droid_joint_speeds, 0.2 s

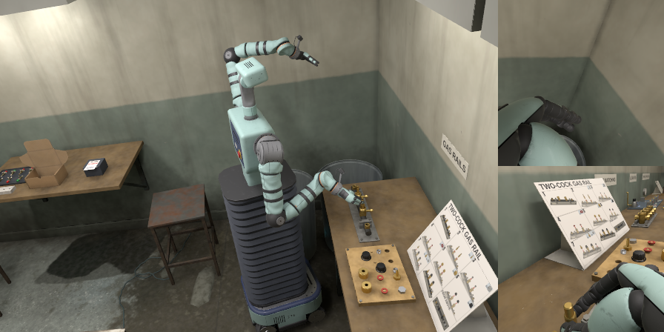R joints -11 14 -13 126 -9 -95 151, 387 -329 103, 77 0 -64, -3 -100 -3, 2, tips 13 28 104, 14 48 105, 5 37 53. L joints 8 145 25 111 -82 65 -59, 426 238 597, 65 -54 -53, -41 -84 36, 81, tips 13 10 103, 18 -89 104, 3 -89 105. Torso joints 375. Base. Camera -292 -1665 1287, 12 84 -53, 96 -24 -16

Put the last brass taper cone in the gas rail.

[-0.06, -0.11, 0.03, -0.11, -0.18, 0.23, -0.08, 1.00, 0.000, 0.000, 0.000, 0.000, 0.000, 0.000, 0.000, 0.000, 0.000, 0.00, 0.00, 0.00, 0.00, 0.00, 0.00, 0.00, 0.00, 0.000, 0.000, 0.000, 0.000, 0.000, 0.000, 0.000, 0.000, 0.000, -0.001, 0.000, 0.000, 0.00]
